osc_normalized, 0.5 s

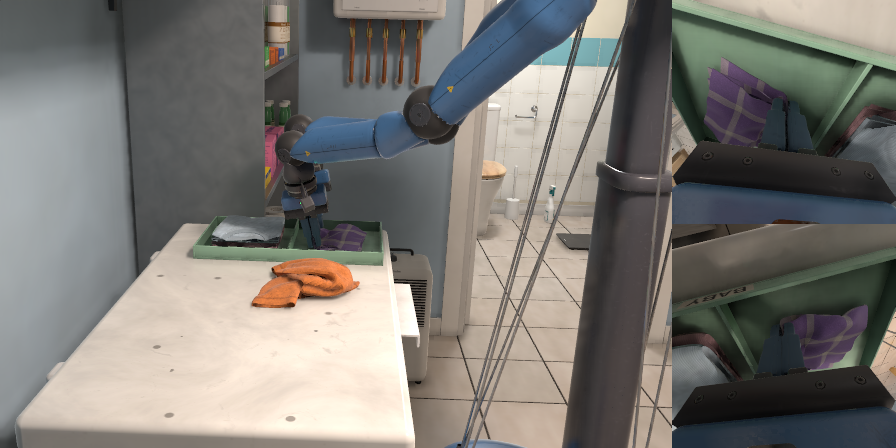R 526 -201 36, -21 14 -97, -98 0 21, 4. L 527 -102 28, -20 -21 -96, 98 -1 -20, 7. Base. Camera 440 1353 502, 3 -96 -29, -100 -3 2

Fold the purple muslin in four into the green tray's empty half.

[0.004, 0.008, -0.004, 0.001, -0.003, 0.000, 0.54, 0.003, 0.012, -0.004, -0.001, 0.000, 0.014, 0.54, 0.000, 0.000, 0.000]
